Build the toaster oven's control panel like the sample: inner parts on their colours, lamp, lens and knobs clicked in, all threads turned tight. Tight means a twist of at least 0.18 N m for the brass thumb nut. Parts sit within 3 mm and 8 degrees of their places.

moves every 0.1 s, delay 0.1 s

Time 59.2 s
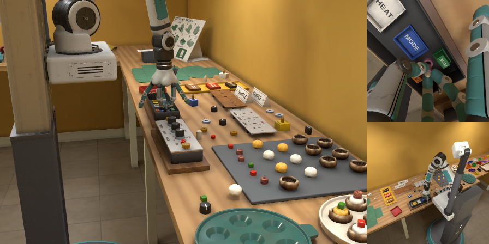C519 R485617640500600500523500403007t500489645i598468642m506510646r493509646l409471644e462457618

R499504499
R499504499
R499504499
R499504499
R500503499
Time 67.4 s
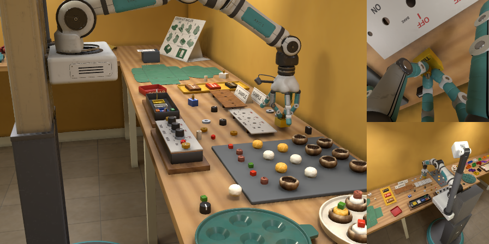C519 R594615614500600501596500527007t500489646i602467638m507509646r493509646l397467638e505504597

R494471490i499500501l502501501
R488482478
R481491466500501500500l503501502
R474496454500502500500t500510495l505501503
R470498448500502501500
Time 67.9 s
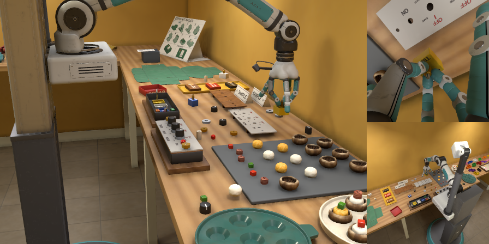C519 R590603605501600501596499527007t500489646i600467640m507509646r493509646l401468640e501490592

R469499445500502501500
R469499445500502500500
R469499445t500510494l502501501
R469499446499502500500
R469499446
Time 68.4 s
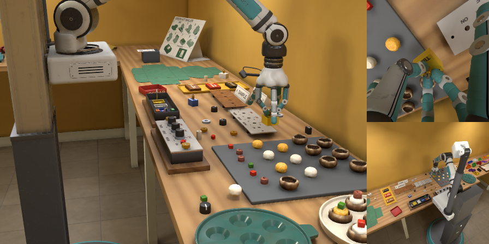C519 R574603576501600501597499523007t500489646i600467640m507509646r493509646l405469643e494476578

R469499446500502501500l502501501
R471499449500502501500
R474499455
R481498468499501500500l502501501
R488499480
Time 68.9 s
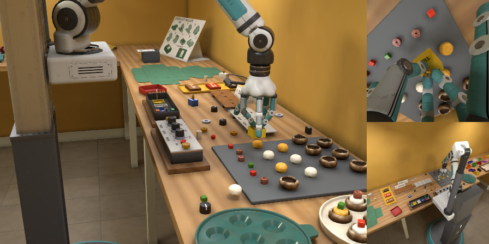C519 R558603548500600501598500520007t500489646i600467640m507509646r493510646l408470644e487470565

R494499491
hold
hold
hold
hold
hold
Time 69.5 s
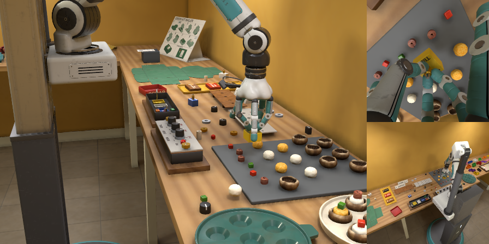C519 R555603543500600500598500519007t500489646i600467640m507509646r493510646l409471645e485469563

R499498501
hold
R499499501
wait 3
B500504500
B500510500
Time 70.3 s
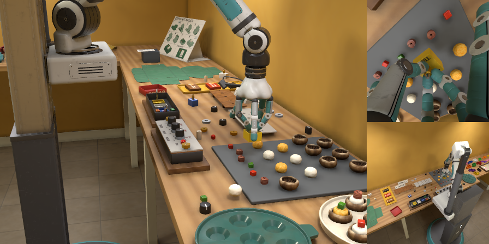C519 R555603543500600500598500519007t500489646i600467640m507509646r493510646l409471645e485469563

B500518500
B500526500
B501533500
B501539500
B501545500
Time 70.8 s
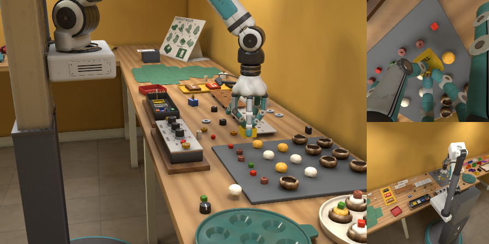C519 R552603554500600500598500519007t500489646i600467640m507509646r493510646l409471645e483469574

B500551500
B500556501
B501560501
B501564500
B501567500
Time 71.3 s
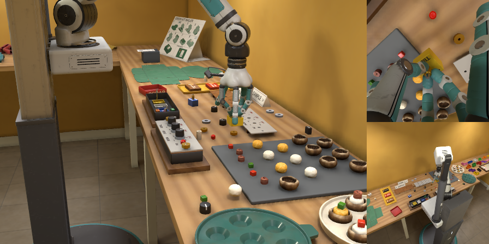C519 R545603581500600500598500520007t500489646i600467640m507509646r493510646l409471645e475469601

B501569500
B501571500
B501572500
B501572501
B501572501
